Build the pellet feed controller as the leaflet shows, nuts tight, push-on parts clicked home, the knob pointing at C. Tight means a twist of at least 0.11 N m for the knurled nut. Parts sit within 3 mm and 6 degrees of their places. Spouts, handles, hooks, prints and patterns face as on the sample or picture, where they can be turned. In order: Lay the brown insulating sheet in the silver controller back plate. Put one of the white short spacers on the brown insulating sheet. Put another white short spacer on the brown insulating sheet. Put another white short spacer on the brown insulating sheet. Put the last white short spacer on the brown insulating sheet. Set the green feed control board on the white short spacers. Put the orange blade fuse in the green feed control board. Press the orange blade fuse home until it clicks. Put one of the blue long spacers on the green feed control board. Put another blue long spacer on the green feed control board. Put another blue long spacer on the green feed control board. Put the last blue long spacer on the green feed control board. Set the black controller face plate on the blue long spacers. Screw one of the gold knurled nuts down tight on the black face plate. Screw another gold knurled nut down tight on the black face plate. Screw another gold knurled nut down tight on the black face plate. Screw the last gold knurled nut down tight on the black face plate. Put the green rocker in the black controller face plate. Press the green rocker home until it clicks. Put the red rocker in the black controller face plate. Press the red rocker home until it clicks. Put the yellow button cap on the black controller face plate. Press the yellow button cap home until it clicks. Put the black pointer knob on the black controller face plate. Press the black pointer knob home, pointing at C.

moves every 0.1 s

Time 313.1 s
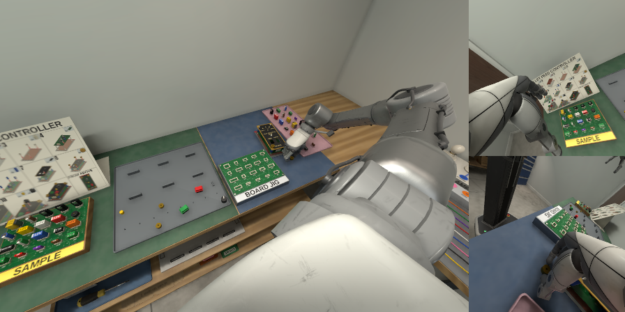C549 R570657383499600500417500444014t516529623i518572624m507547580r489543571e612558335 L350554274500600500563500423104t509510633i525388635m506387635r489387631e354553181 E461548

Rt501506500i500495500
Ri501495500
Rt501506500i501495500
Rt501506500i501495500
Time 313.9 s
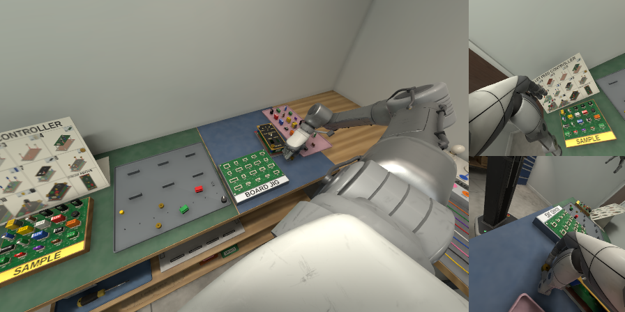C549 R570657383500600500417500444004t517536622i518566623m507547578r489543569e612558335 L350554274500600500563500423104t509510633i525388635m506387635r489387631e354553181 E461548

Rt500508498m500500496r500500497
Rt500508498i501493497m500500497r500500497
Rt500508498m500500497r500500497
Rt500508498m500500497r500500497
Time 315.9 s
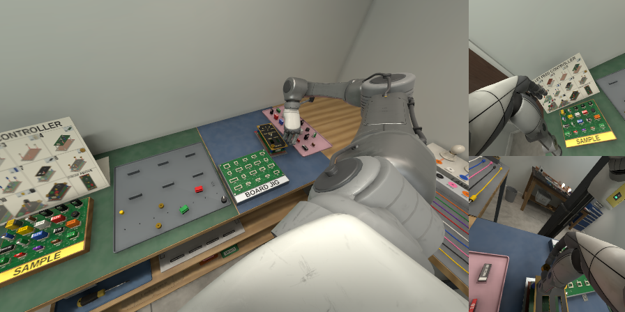C549 R564637392499600500498500400005t517536622i518566623m507549567r489547560e598557348 L351554274500600500563500423104t509510633i525388635m506387635r489387631e354553181 E461548

R492504509500466499500t500508497
R492508509500469499500t500507498
R494508506500478499500t500507498
R497504502500489500500t500507498
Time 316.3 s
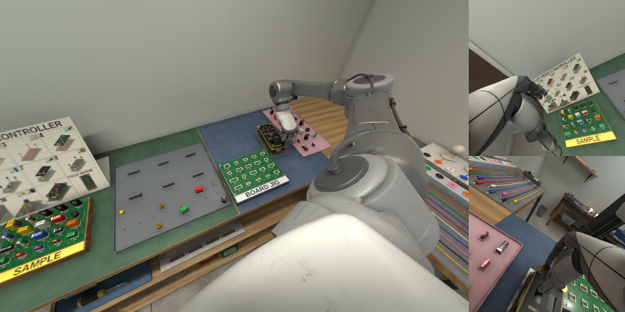C549 R561640395500600500535500406005t517536622i518566623m507549567r489547560e591559352 L351554274500600500563500423104t509510633i525388635m506387635r489387631e355553180 E461548

Rt500508498i501493498
Rt500508498
R500499498t500507497
Rt500507497
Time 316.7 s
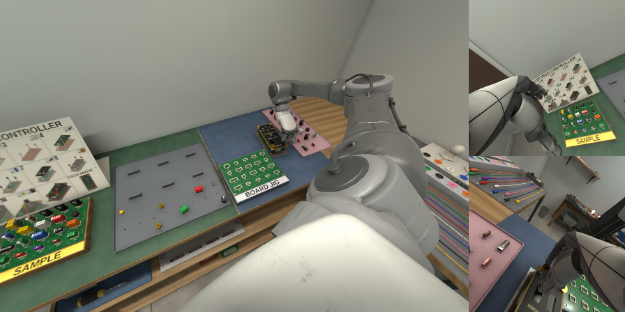C549 R561640395499600500537500407005t517537622i518567624m507549567r489547560e590559353 L351554274500600500563500423104t509510633i525388635m506387635r489387631e354553180 E461548

Rt500507498
R499500498t500507498
Rt500507498
Rt500507498
Rt500507498
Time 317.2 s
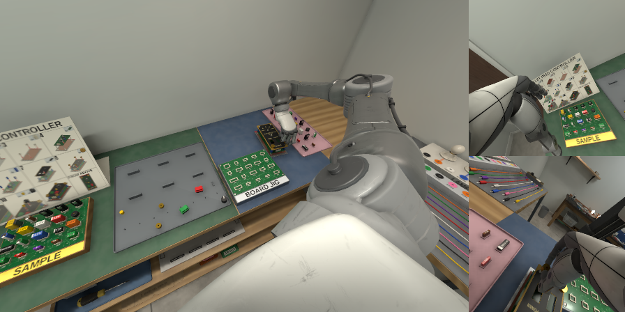C549 R561640395500600500537500407005t517537622i518567624m507549567r489547560e590560353 L351554274500600500563500423104t509510633i525388635m506387635r489387631e354553180 E461548

Rt500507498i502492497
Rt499507498
R500501500t499507498
R500504501t500507498
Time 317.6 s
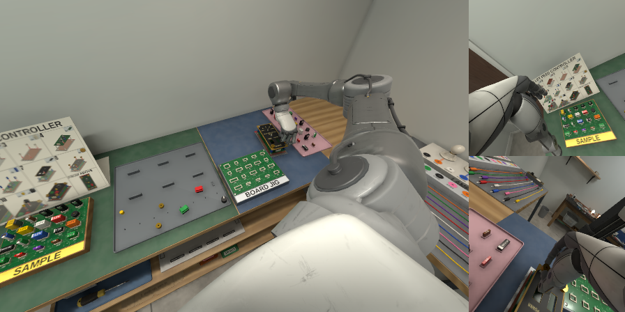C549 R561641396500600500537500407005t517536622i519566624m507549567r489547560e590560353 L351554274500600500563500423104t509510633i525388635m506387635r489387631e354553181 E461548

R500505500t500507498
R500504499t500507498
R501502498501500499500t500507498
R502501498t500507498
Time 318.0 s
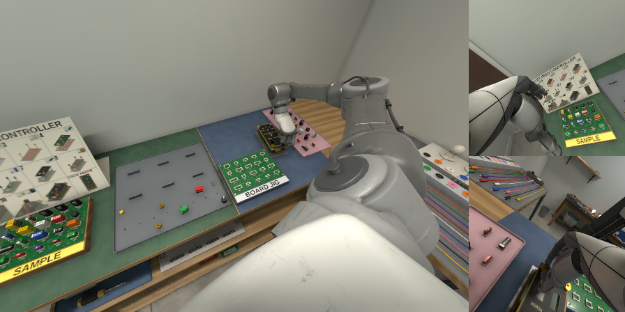C549 R561643396500600500537500407005t517536622i519566624m507549567r489547560e589561353 L351554274500600500563500423104t509510633i525388635m506387635r489387631e355553180 E461548

R502500497t500507498
R500500497t500507497
Rt500507497
R498499499t500507498
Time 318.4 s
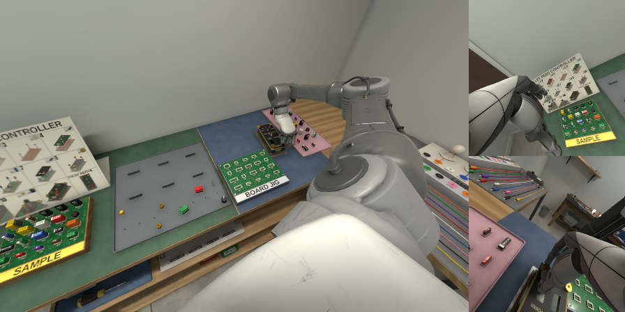C549 R561643395500600500537500407005t517536622i519566624m507549567r489547560e590561353 L351554274500600500563500423104t509510633i525388635m506387635r489387631e354553180 E461548

R499499500t500507498
R500500500t500507498
R500501499t500507498
R500501499t500507498
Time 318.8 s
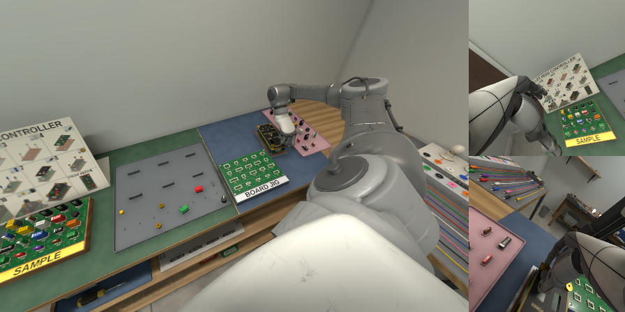C549 R561644396500600500537500407005t517536622i519566624m507549567r489547560e589562353 L351554274500600500563500423104t509510633i525388635m506387635r489387631e354553181 E461548

R500501499t500507498
R500500499t500507498
Rt500507498
Rt500507498
R500500499500504500500t500508497i501491496
R500500500500523500500t500509497i501490495
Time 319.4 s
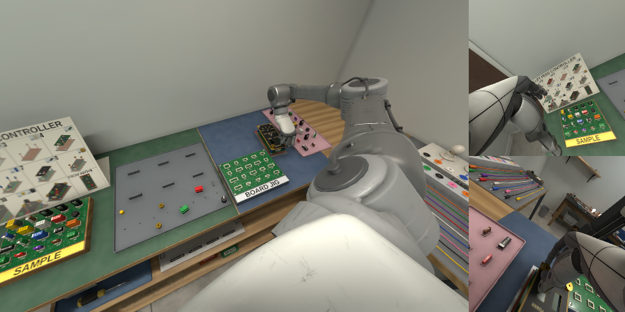C549 R561644396500600500534500406005t517537622i519566624m507549567r489547560e589562353 L351554274500600500563500423104t509510633i525388635m506387635r489387631e354553181 E461548

R500500500500544500500t500510497
R501500500500553501500t500510497
R502499500500555501500t500510497
R502499500501556501500t500510497
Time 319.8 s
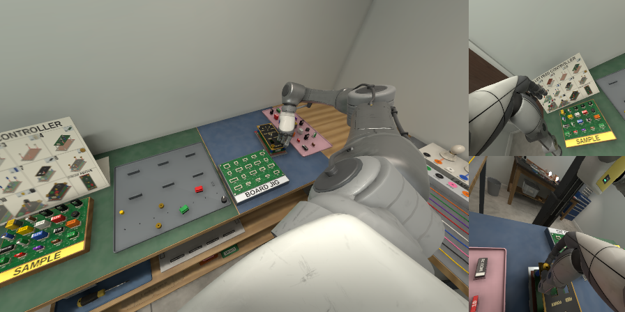C549 R561644396501600500465500406004t517537622i519566623m507549567r489547560e595565349 L351554274500600500563500423104t509510633i525388635m506387635r489387631e354553180 E461548

R502499499501556500500t500510497
R502499499500556501500t500509497
R502499499501556501500t500509497e535474472
R502499498501556501500t500510497
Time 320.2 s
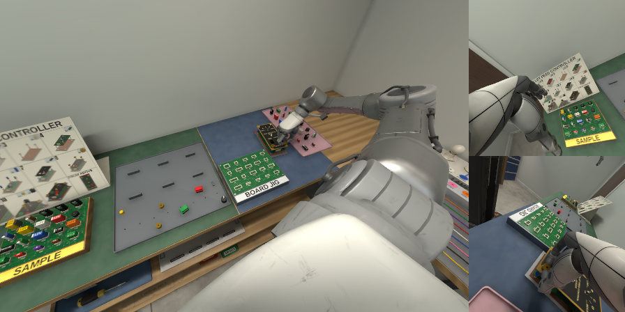C549 R562644396501600499407501463004t517537622i519566623m507549567r489547560e610558338 L350554274500600500563500423104t509510633i525388635m506387635r489387631e354553181 E461548

R502499497501555501500t500510497
R501499497501556501500t500510497
R501499497501556501500t500510497
R500499497501555500500t500510497
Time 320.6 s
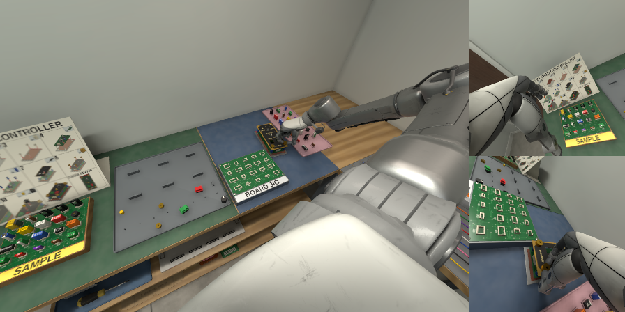C549 R562644396500600499410500543004t517537622i519566623m507549567r489547560e618542328 L350554275500600500563500423104t509510633i525388635m506387635r489387631e354553181 E461548

R500499496501555500500t500510497
R499499496501556500500t500510497
R499499497501556500500t500510496
R499499497501555499500t500510496e498515506
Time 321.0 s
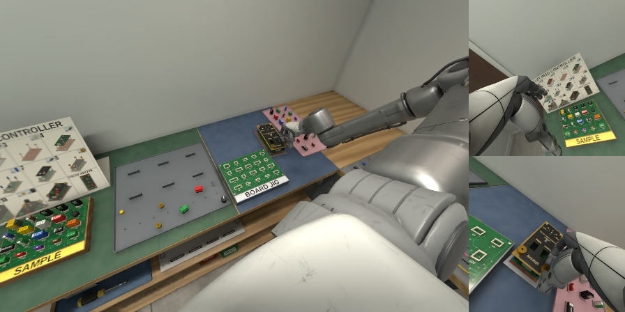C549 R562644396499600499470500595005t517536622i519565623m507549567r489547560e619536326 L350554275500600500563500423104t509510633i525388635m506387635r489387631e354553181 E461548

R499499497501555499500t500511496
R498499497500555499500t500511497
R498499497499556499500t500511497
R497499497499556498500t500511497e481563518
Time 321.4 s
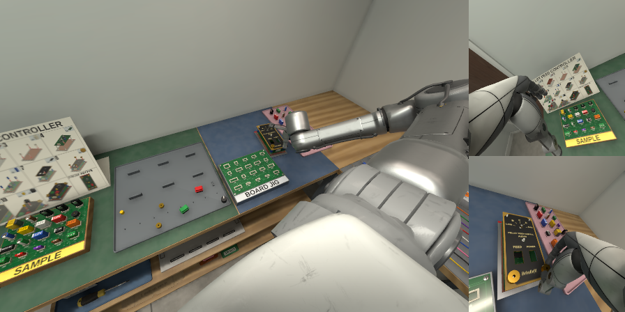C549 R562644396498600500550501587005t517536622i519565623m507549567r489547560e618555329 L350555275500600500563500423104t509510633i525388635m506387635r489387631e354553181 E461548

R497499498499555498500t500511496
R497499499499555498500t500511496
R498499498499551499500t500511496e466543520
R498499498499532499500t500510497
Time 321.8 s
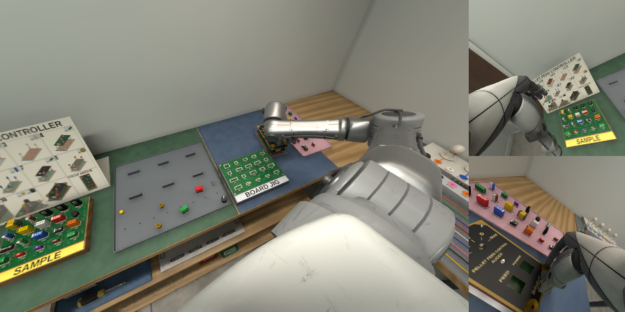C549 R562644395499600500597501525004t517537622i519566623m507549567r489547560e607576336 L350554275500600500563500423104t509510633i525388635m506387635r489387631e354553181 E461548

Rt500510497
R499498499500502499500t500510497
Rt500510497
R499499499t500510497
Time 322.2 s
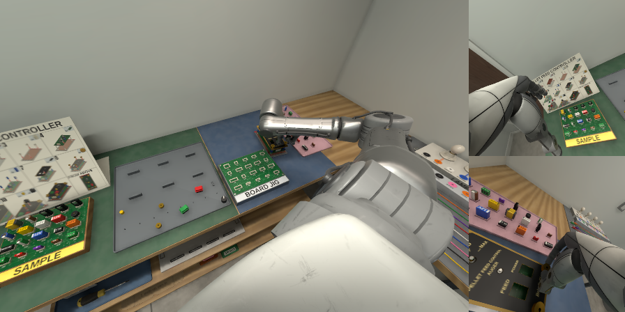C549 R562644395500600500599500514004t517537622i519566623m507549567r489547560e605578338 L350554274500600500563500423104t509510633i525388635m506387635r489387631e354553181 E461548

Rt500507497i501492497
Rt500502499i500497499
Rt500499500i501500500
Ri500501500
Rt500499500
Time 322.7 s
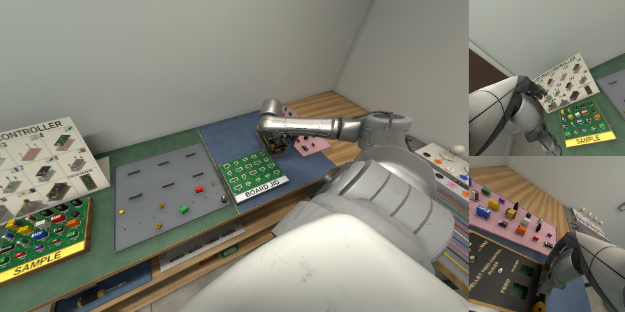C549 R561644395500600500599500514007t517536622i519569624m507549567r489547560e605578338 L350554274500600500563500423104t509510633i525388635m506387635r489387631e354553181 E461548

Rt500499500
Rt500497500i500502500
Rt499496500i499504499
hold
Rt500497500i500502500m500499502r500499502
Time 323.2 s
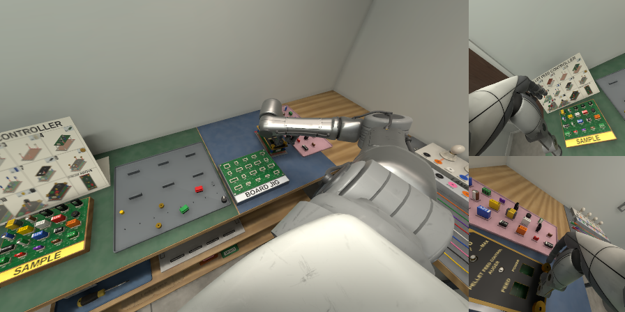C549 R561644395500600500599500514012t517532622i518572623m507549567r489547560e605578338 L350554274500600500563500423104t509510633i525388635m506387635r489387631e354553181 E461548

R500499499500496500500t500498500i500500501m500499506r500497506
R501498499500477500500t500498500m500500507r500497507e512480496
R503498500500457500500m500500507r500497507
R503497499500447500500m500500506r500499506
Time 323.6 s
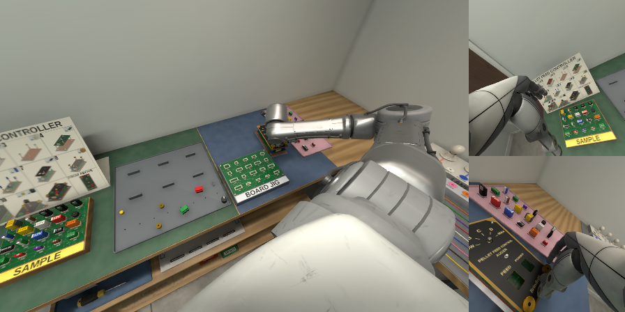C549 R562644395500600500584500554014t516530622i518572624m507548575r489543568e610570335 L351555274500600500563500423104t509510633i525388635m506387635r489387631e355553180 E461548

R502497498501445501500m500499505
R501498499501444501500m500499504e521439484
R500499499500444501500
R500499499500444501500
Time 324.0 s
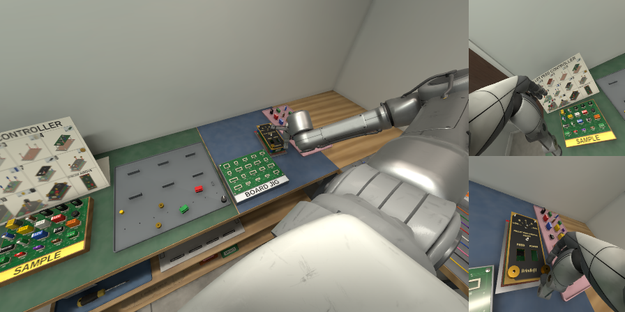C549 R562644396501600500519500598013t516530622i518572624m507547580r489543571e618546329 L350554275500600500563500423104t509510633i525388635m506387635r489387631e354553181 E461548

R500498499500444501500
R500498498500443501500
R501499498499444501500
R503500498499444501500
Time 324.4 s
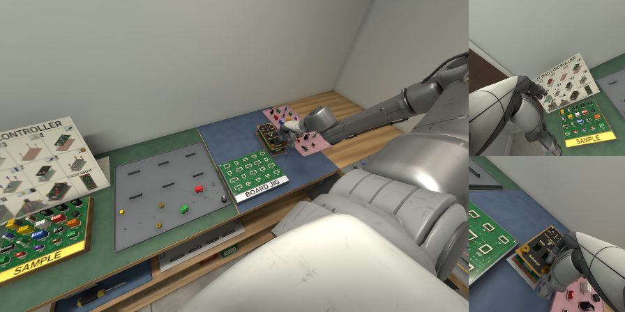C549 R562643396501600500440501580013t516530622i518572624m507547580r489543571e618534327 L350554275500600500563500423104t509510633i525388635m506387635r489387631e354553181 E461548

R503500499499444501500
R502499499500444501500
R500498499499445501500
R500499498499445500500
